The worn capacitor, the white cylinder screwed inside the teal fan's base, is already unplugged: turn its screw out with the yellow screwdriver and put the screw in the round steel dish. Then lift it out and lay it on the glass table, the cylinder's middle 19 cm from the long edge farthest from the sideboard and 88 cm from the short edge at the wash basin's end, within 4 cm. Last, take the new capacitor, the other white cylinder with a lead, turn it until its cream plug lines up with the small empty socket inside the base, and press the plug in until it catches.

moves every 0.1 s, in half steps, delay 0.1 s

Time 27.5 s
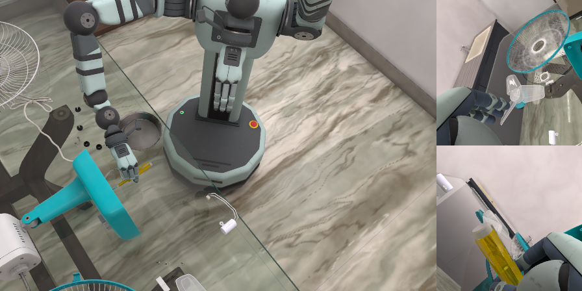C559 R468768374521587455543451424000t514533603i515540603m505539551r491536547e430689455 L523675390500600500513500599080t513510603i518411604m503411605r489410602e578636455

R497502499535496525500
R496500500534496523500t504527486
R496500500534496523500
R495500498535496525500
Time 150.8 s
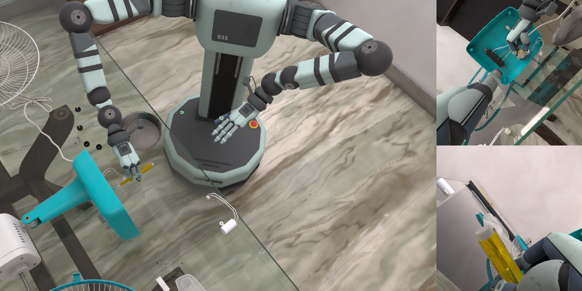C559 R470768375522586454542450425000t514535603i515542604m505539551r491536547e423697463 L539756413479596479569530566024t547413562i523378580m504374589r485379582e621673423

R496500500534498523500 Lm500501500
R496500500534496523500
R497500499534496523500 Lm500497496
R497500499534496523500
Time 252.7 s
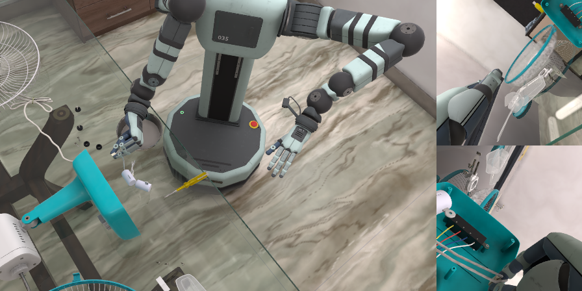C559 R455736378429529436563486423000t514532604i514546606m505538552r492537546e500657441 L570737378479592466550540577024t547413562i523378580m504374589r485379582e652677447

R477514489e492520484 L394482484498518501500
R475514490501500502500e486520485 L394482484498518501500m500501500
R477512489e482518487 L391482483498518501500m500497497
R477512489e482518487 L391484483496516502500
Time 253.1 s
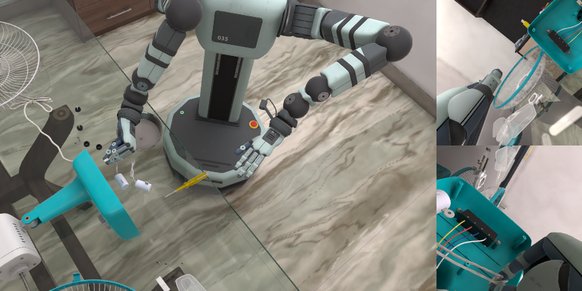C559 R450740375428529437563488423000t513532604i514546606m505538552r492537546e498661438 L547734374475591468559541570024t547413562i523378580m504375591r485379582e635669434

R479510490502500499500e483516488 L393486482496516502500
R482510491e483514488 L394488481498516501500m500500499
R485508492e481512489 L394490481498514501500m500500499
R485508492e482514491 L393494482498514501500
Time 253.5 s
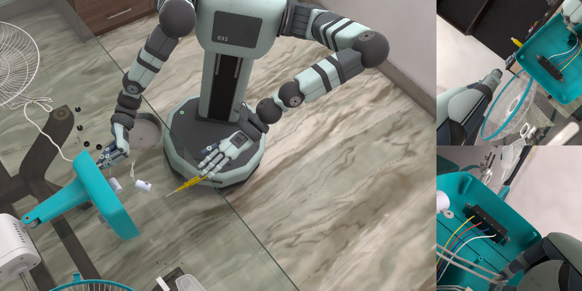C559 R446742373428530437563489423000t513532604i514546606m505538552r492537546e495664436 L527732370471591470565542563025t547413562i523378580m504372587r485379582e616667424

R485508492e487516491 L393500482498512501500m500501500
R484508490 L393502482496512502500m500497496
R486508489 L394500481496512502500
R490506494 L394500479498512501500
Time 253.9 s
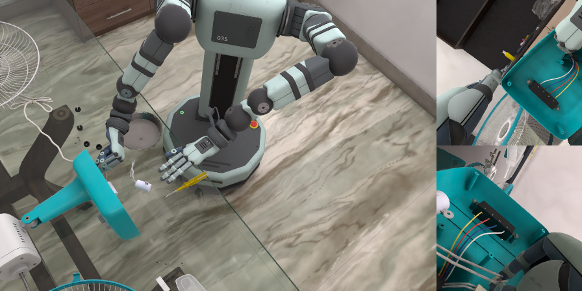C559 R443744370428530437563489423000t513532604i514546606m505538552r492537546e493667434 L501732365468590472572543555024t547413562i523378580m504375591r485379582e597670419

R495502498 L394500479498510501500
L402502482498510501500
L413504483496508502500
L432506480496506502500
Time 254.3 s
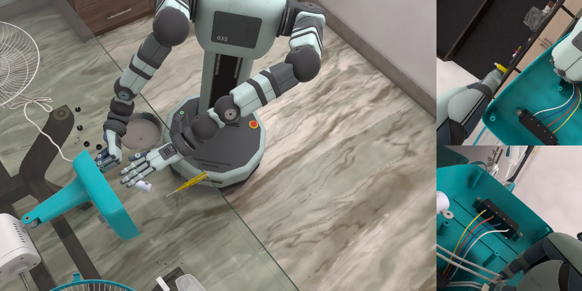C559 R441745369428530437563489423000t513532604i514546606m505538552r492537546e492669433 L478732360466590474576543549024t547413562i523378580m504374589r485379582e575677418

L450512480
L465516479m500501500
L471518478500500500500m500497496
L481514485
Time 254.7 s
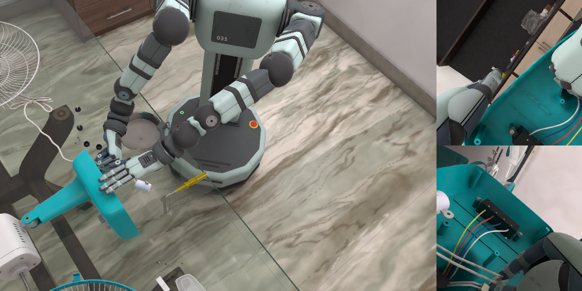C559 R441745369428530437563489423000t513532604i514546606m505538552r492537546e492669433 L467736356465590474577544547024t547413562i523378580m504375591r485379582e561687421

L493506495
Lm500497496
R504496503
Lm500501500
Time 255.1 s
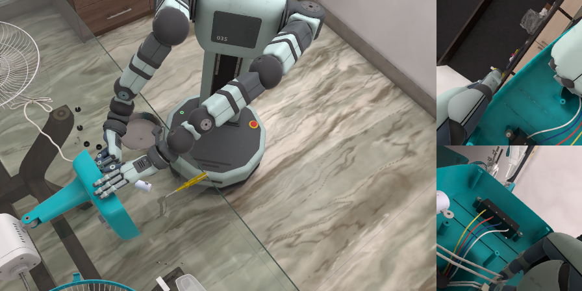C559 R441745369428530437563489423000t513532604i514546606m505538552r492537546e492669433 L465737354465590474577543547024t547413562i523378580m504374589r485379582e555693423

L504498503m500497497
hold
R503498501 L506498504
L507498505m500500499
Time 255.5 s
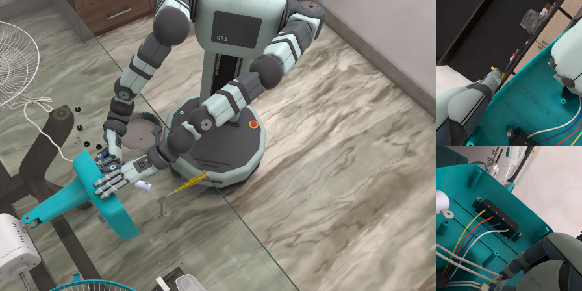C559 R441745369428530437563489423000t513532604i514546606m505538552r492537546e492669433 L465737354465590474577543547025t547413562i523378580m504372588r485379582e555693423

Lm500500499
hold
Lm500501500
L504498503m500497496
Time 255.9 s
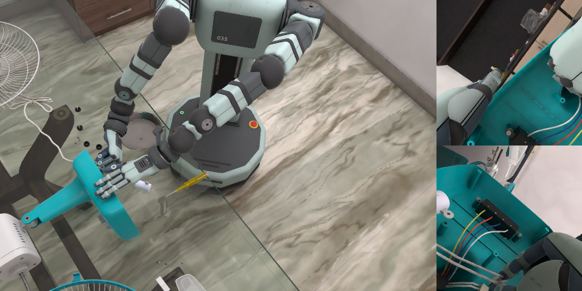C559 R442745369428530437563489423000t513532604i514546606m505538552r492537546e492669433 L466737354465590474577544547024t547413562i523378580m504374590r485379582e556692422

L504502503
L505508502
L504512504
L504512504
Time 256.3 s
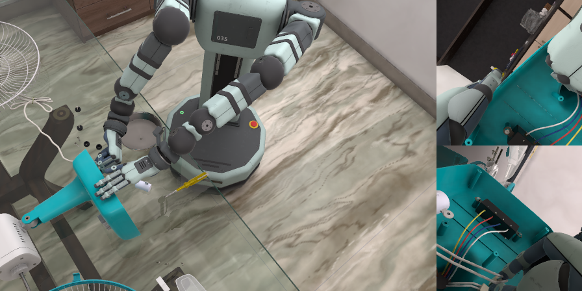C559 R441745369428530437563489423000t513532604i514546606m505538552r492537546e492669433 L466738354465590474577543547024t547413562i523378580m504374589r485379582e556693422

L504512503
L504514503m500498497
L504516503m500499498
L504516503m500499498
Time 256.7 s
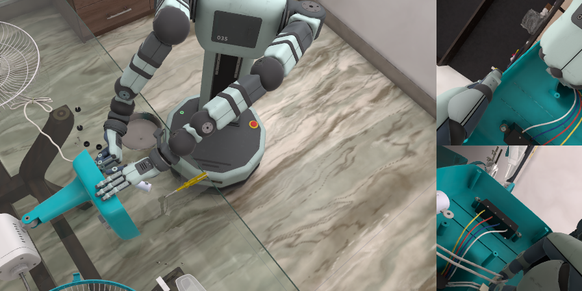C559 R442745369428530437563489423000t513532604i514546606m505538552r492537546e492669433 L466740354464589473576545546026t547413562i523378580m504371586r485378582e556694422

L504518504m500500499
L504518504m499503502
L504520504i500501501m499503502
L504522504m499503502
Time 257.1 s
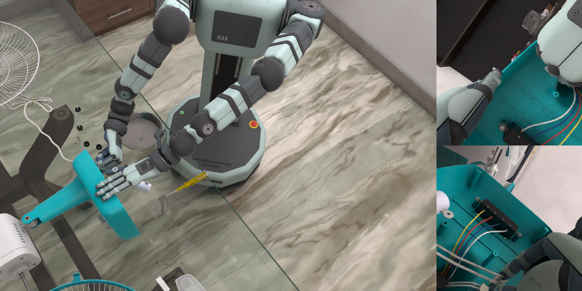C559 R442745369428530437563489423000t513532604i514546606m505538552r492537546e491669433 L466741354463589472576546546027t547413562i523378579m504369584r485377581e556695422

Lm500503502
Lm500503501r500502503
Li500501501m500504502
Lm500503501
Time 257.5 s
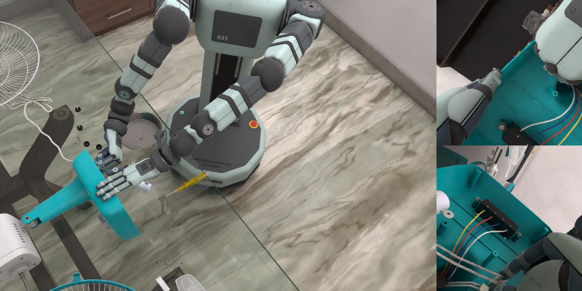C559 R442745369428530437563489423000t513532604i514546606m505538552r492537546e491669433 L466741354463589472576546546026t547413562i523378579m504370584r485375578e556695422

Rt504523490i505476488 Li499503503m500503501r501506507
R499498498t504525488i505474486 L504520504m500502500r501507508
R496500496497500499500 L504522504i499503503m500501501r501507508
R494500492 Lr500506507
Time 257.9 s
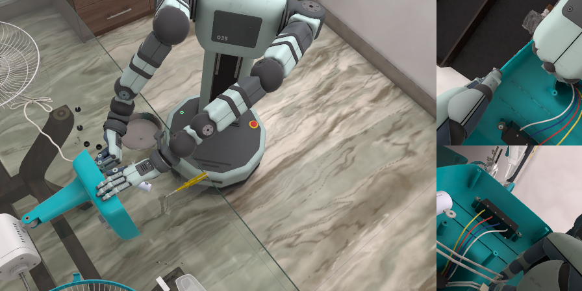C559 R441745369428530437563489423000t513532604i514546606m505538552r492537546e491669433 L466742354463589472576546546025t547413562i523378579m504372583r485376578e556696422

R493500490499500498500 L504522504r500505507
R495500494499500498500 Li499505505m500501503r500506507
L504524504i499505506m500502503r500507509
Li499505506m500502503r500508510
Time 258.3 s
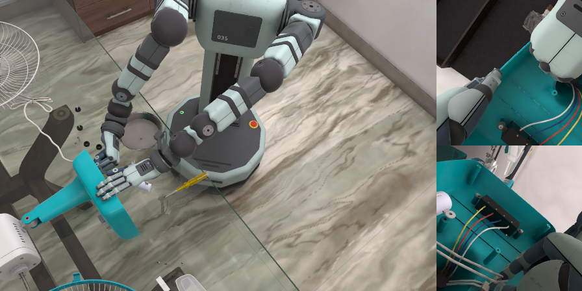C559 R440745368429530437563487423000t513532604i514546606m505538552r492537546e490670433 L466742354463588471576547546026t547413562i522379580m504371584r485375578e556696422

R502500499 L507526505m500502503r500509510
Li500504505m500502503
Lm500502504r500510511
Lm500504505r500510511
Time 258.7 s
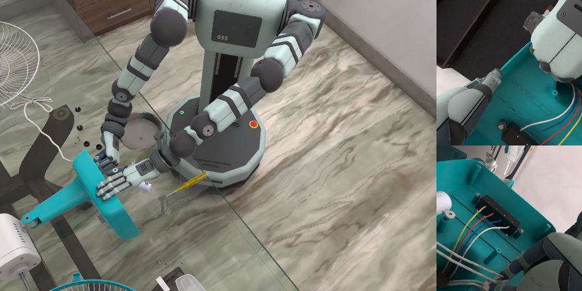C559 R440745368429530437563487423000t513532604i514546606m505538552r492537546e490670433 L466742354462588471576547545026t547413562i523378580m504371584r485376579e556696421

Li499505506m500503504
R502500499 Lr500511511
R503500496 Lr500511512
Lr500511512
R502500499 Lr500512512
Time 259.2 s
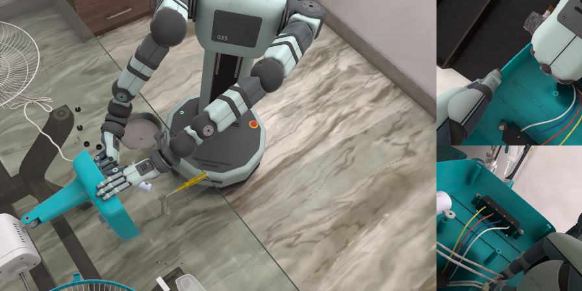C559 R440745367429530437563487423000t513532604i514546606m505538552r492537546e490670433 L466741354462588471576547545025t547413562i523379581m504371585r485377580e556696421

Li499505505
hold
hold
R500500500
R499500498 L507528505
